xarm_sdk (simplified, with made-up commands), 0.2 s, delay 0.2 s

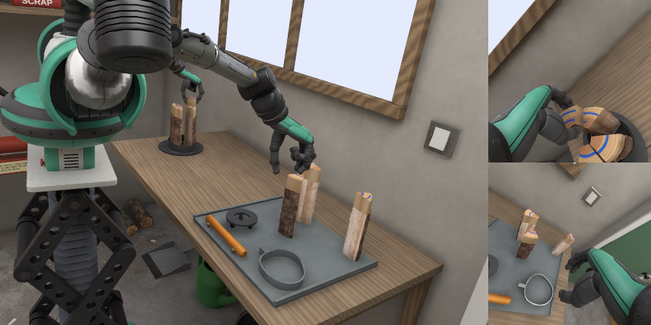R 416 -324 297, 1 -2 -100, 99 -11 1, 42, tips 15 18 125, 24 75 126, 7 75 125, -10 40 66, -21 39 60. L 495 573 220, 3 2 -100, -100 3 -3, 34, tips 15 -20 124, 24 -68 125, 6 -70 125, -10 -43 56, -22 -42 51. Base. Camera -74 -1015 643, 44 81 -38, 89 -43 11
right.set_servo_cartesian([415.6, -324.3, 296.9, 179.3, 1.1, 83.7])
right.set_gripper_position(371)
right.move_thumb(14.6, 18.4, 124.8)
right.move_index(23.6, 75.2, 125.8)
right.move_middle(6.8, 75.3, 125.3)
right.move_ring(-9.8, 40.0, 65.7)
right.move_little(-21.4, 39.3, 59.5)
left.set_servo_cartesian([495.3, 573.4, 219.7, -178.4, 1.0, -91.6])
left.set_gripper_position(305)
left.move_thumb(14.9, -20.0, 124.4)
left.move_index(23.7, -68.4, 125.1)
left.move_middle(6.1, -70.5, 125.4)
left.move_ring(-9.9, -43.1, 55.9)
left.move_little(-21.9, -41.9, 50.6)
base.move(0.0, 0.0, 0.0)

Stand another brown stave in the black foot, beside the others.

right.set_servo_cartesian([415.3, -324.8, 296.9, 179.3, 1.1, 83.7])
right.set_gripper_position(370)
right.move_thumb(14.7, 18.5, 124.8)
right.move_index(23.6, 75.3, 125.8)
right.move_middle(6.8, 75.2, 125.2)
right.move_ring(-9.8, 40.0, 65.3)
right.move_little(-20.9, 39.3, 59.0)
left.set_servo_cartesian([494.4, 573.3, 209.5, -178.4, 1.0, -91.6])
left.set_gripper_position(174)
left.move_thumb(16.2, -39.0, 119.9)
left.move_index(22.6, -59.8, 123.0)
left.move_middle(5.5, -59.8, 122.3)
left.move_ring(-10.0, -43.4, 55.9)
left.move_little(-21.2, -41.1, 51.3)
base.move(0.0, 0.1, 0.0)
